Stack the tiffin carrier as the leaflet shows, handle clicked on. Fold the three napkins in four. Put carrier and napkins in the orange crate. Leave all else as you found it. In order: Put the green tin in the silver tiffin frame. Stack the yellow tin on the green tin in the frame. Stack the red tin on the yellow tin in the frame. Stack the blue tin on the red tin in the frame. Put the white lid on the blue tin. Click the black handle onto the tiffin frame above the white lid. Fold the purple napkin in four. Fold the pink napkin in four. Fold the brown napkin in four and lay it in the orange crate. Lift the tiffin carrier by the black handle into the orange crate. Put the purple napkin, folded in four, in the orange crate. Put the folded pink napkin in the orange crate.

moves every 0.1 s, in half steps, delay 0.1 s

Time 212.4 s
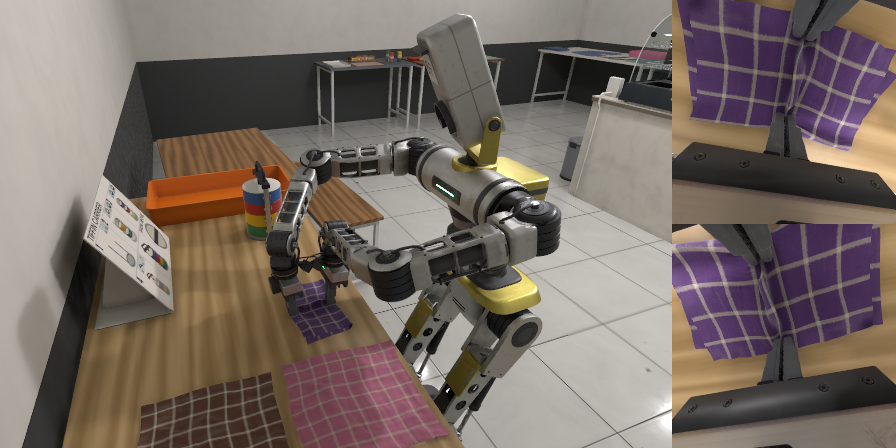C529 R469692474508600503538500408002e483612537 L493692485492600497462499593003e526625421

hold
hold
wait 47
R500502500500500500512 L502502499498500504500
R500502500500500500526 L502502499497500506500
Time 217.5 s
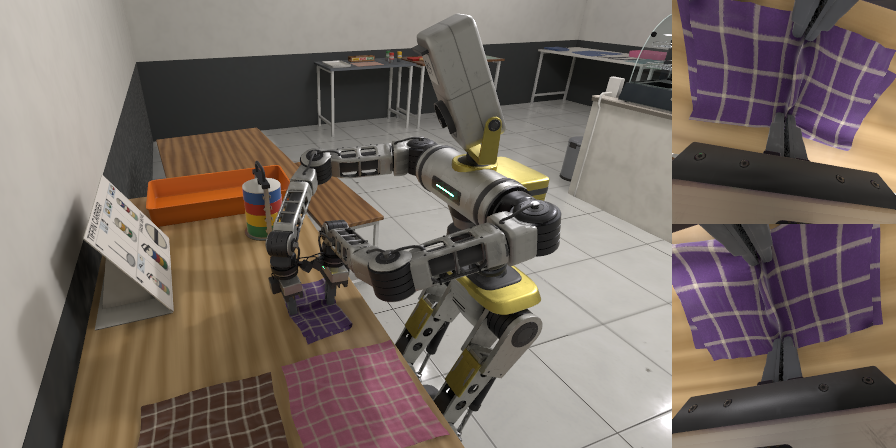C529 R469692474508600503538500407002e483612537 L493692485492600497462499593003e526625421

L500502500496500509500
R498502501500500500514 L500500500496500509500
L500500500496500509500
R500500500 L500500500495500507500
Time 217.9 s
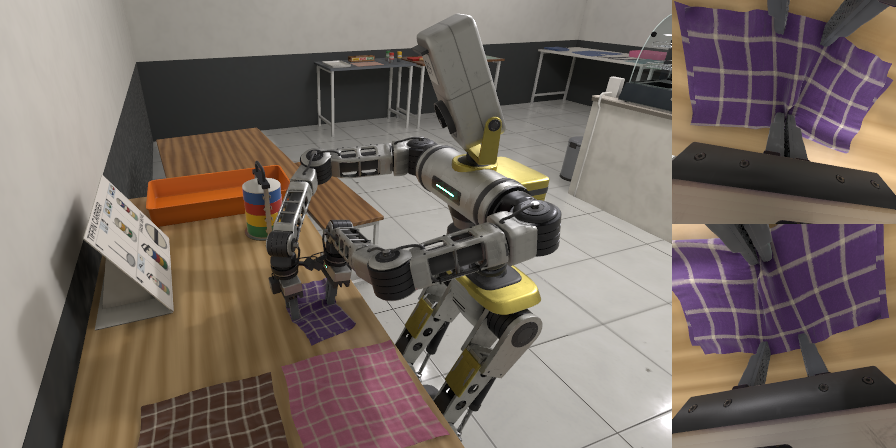C529 R469692474508600503538500408042e483612537 L493692485486599495462500593003e525624422

R500496500
R500490500
R509486504 L500502500501500502500
R520488507500500500503
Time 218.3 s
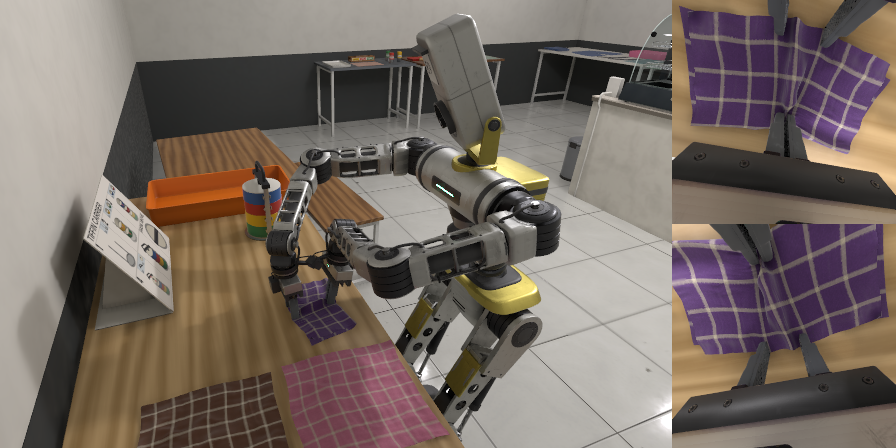C529 R469692474508600503538500407042e483612538 L493692485483598493462500593003e525624422

R524494509500500500503
R524500509
hold
hold
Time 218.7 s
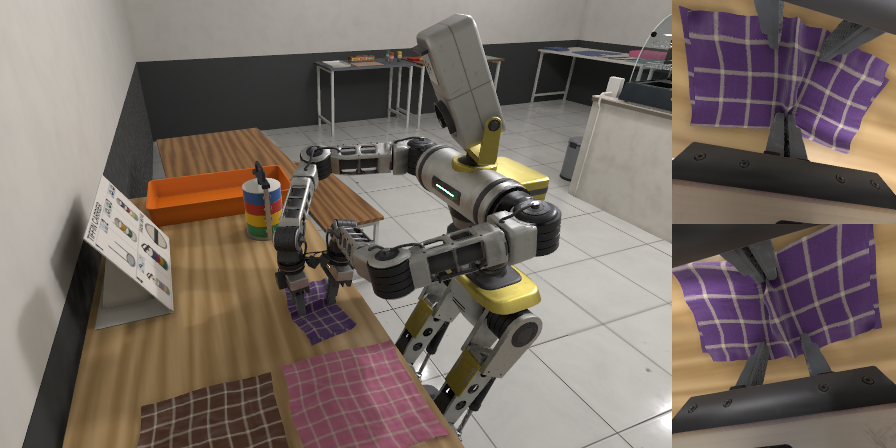C529 R473690476508600503538500408045e483610541 L493692485482598493462500593003e525624422

R500500500
hold
R502500499500500500491
R502504499
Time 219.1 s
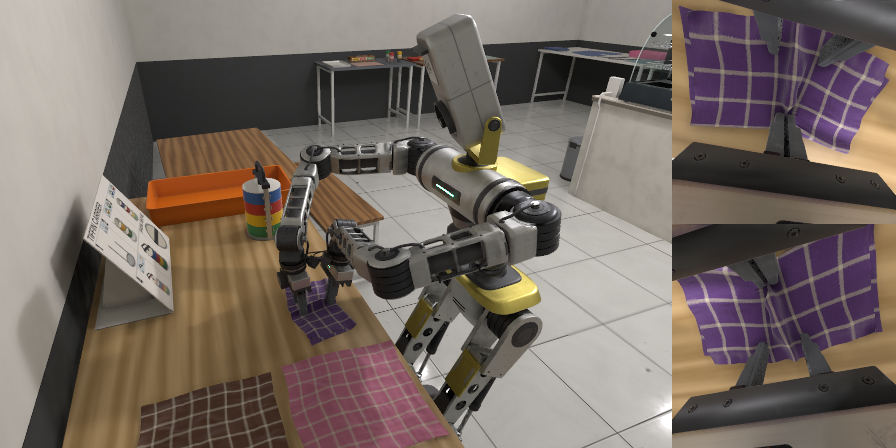C529 R474690476508600503538500407040e483610541 L493692485482598493462500593003e525624422

R501508497
R500512500
R500512500
R500510500
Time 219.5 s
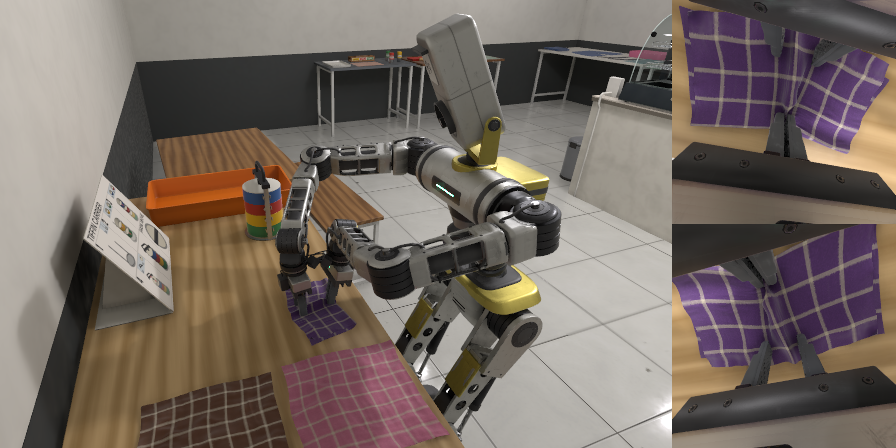C529 R474692476508600503538500408036e483611541 L493692485482598493462500593003e525624422

R500508500500500500497
R500508500
hold
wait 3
R499508503500500500492
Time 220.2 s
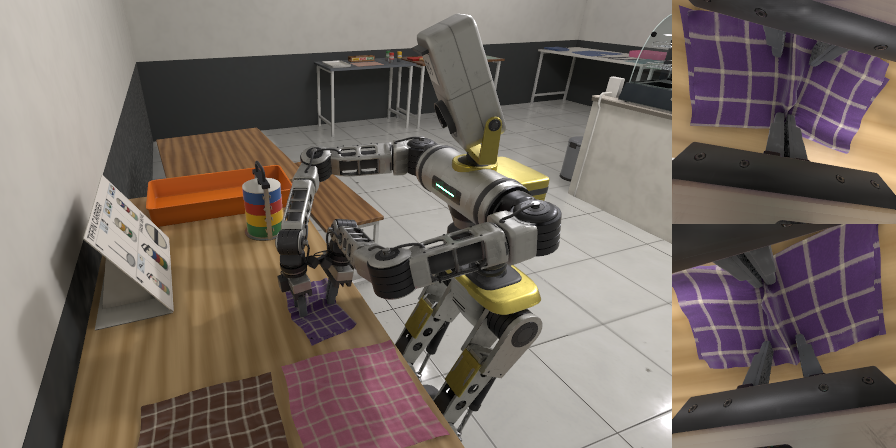C529 R474692476508600503538500408033e483612540 L493692485482598493462500593003e525624422

hold
hold
hold
R501508502502500499490
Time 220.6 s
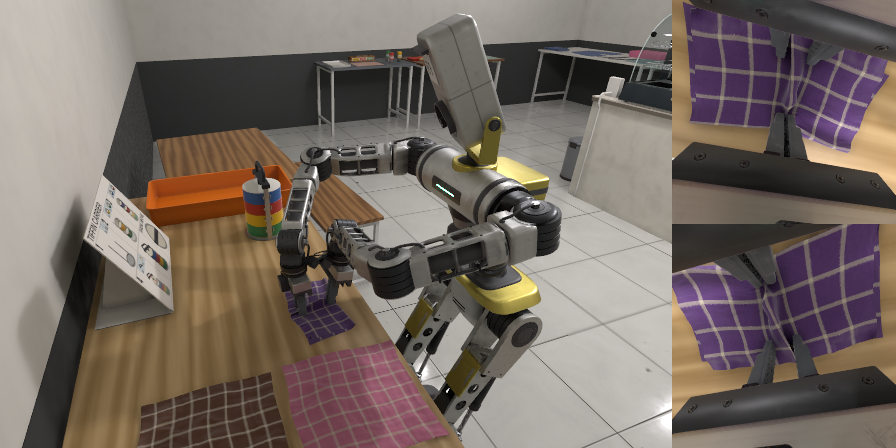C529 R474692476507600503538500408025e483612541 L493692485482598493462500593003e525624422

R501508502502500499490
hold
hold
R499508503499500498494
hold
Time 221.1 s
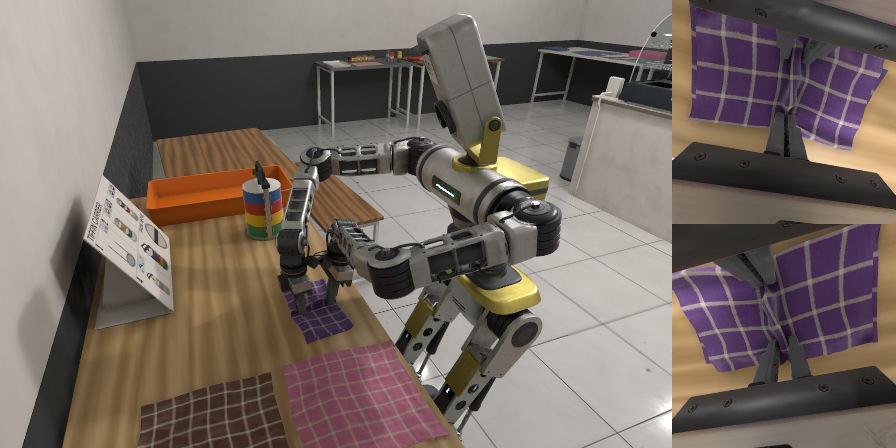C529 R474692476507600503538500408016e483612540 L493692485482598493462500593003e525624422

hold
hold
R501508502502500499494
R501508502502500499494
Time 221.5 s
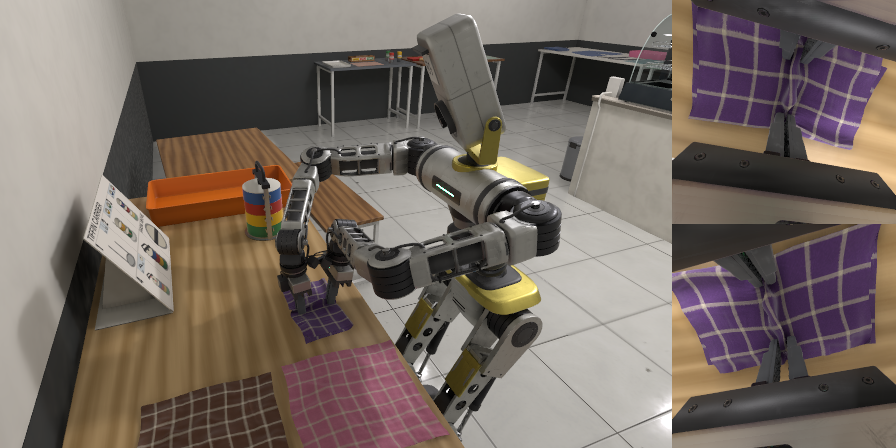C529 R474692476508600502538499408011e483612541 L493692485482598493462500593003e525624422

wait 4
R501504502
R501502502
R498500501
R498498501
hold
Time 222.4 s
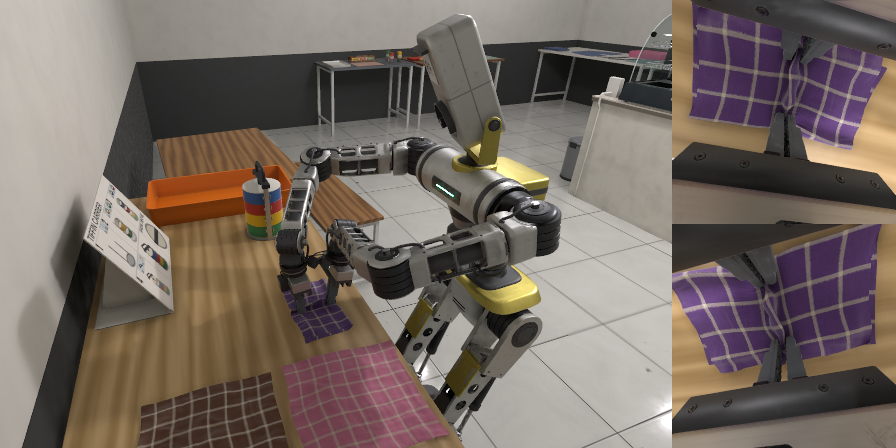C529 R474692476508600503538500408009e483612540 L493692485482598493462500593003e525624422

hold
hold
R500492500 L500494500
R500484500 L501484497
R498474501 L501472497
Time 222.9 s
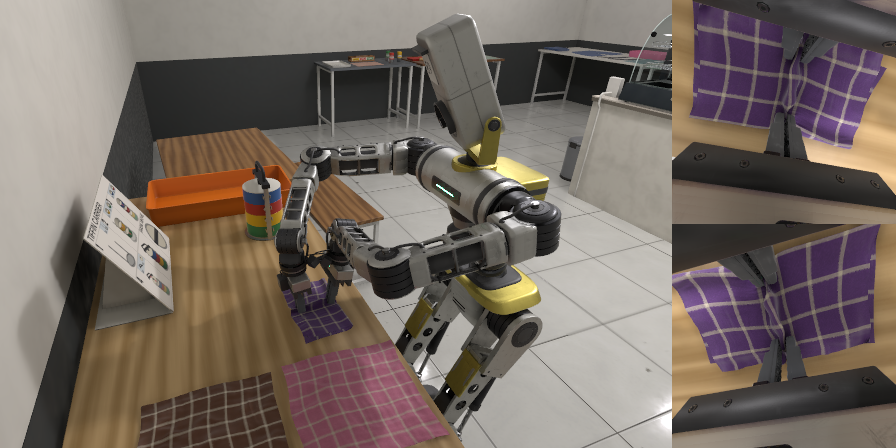C529 R474691476508600503538500408009e483611541 L493691485482598493462500593003e525624422

R498466501500502500500 L501464497
R497456499500504500500 L500454496499502498500e496470493
R496450498500504500500 L496446493500504500500e496462489
R494446497500506500500 L494444490500506500500
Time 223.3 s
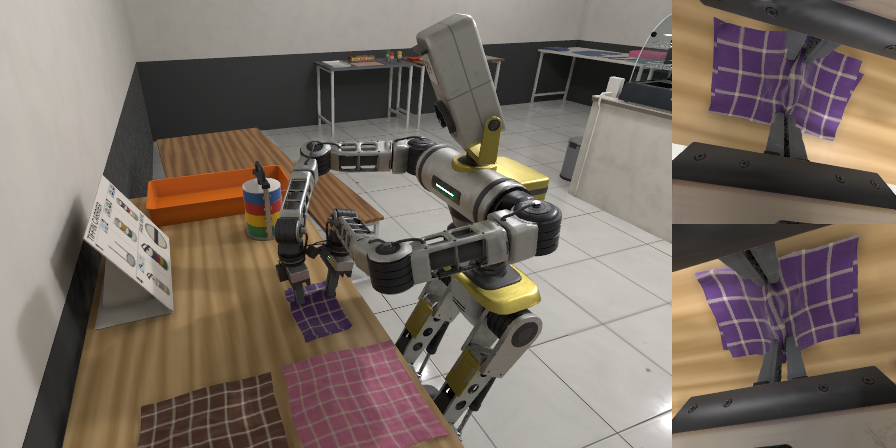C529 R473683476508600503537500407009e483608542 L493683484482598493463500593003e525619420

R491446496500506500500 L493446488500508500500
R489448493500506500500 L491446484500508500500
R487450489500508500500 L487448482500508500500
R484452484502510499500 L483452475499510498500
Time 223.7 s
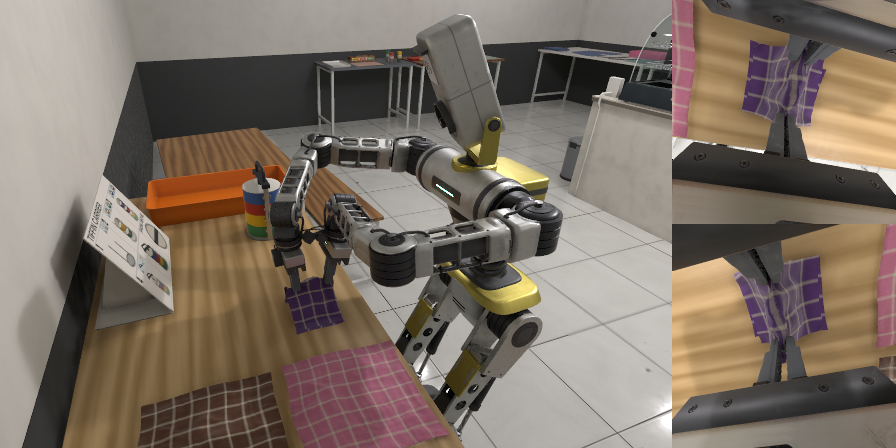C529 R472673475508600502533500406009e483602543 L492672482481598494468500595003e525613417

R477456481500512500500 L477458469499514498500
R474464476500514500500 L473466462500516500500
R471472473500518500500 L471474459500518500500
R469478470500520500500 L469480458500518500500
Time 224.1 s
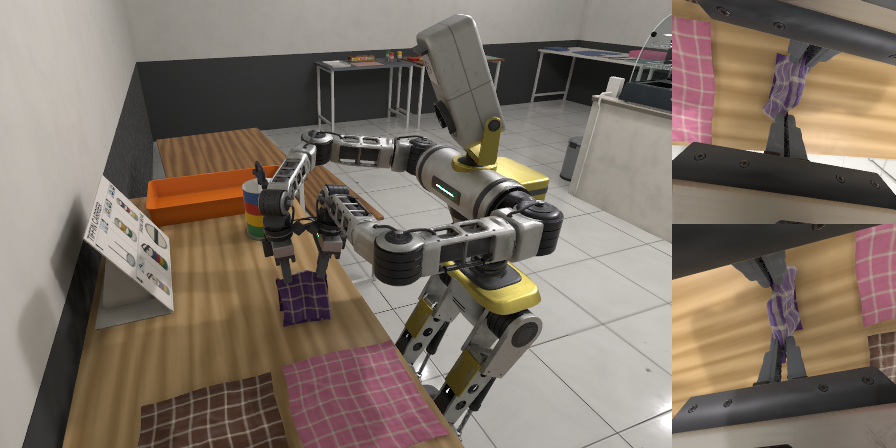C529 R467663471509600502523500403009e484599539 L487662474482598496479500598003e526608412

R465482467501520502500 L468484456500518500500
R464486465501520502500 L469488455500518500500
R464488465498520501500 L468488454500518500500
R464492465496518500500 L466492453496518500500e510488481
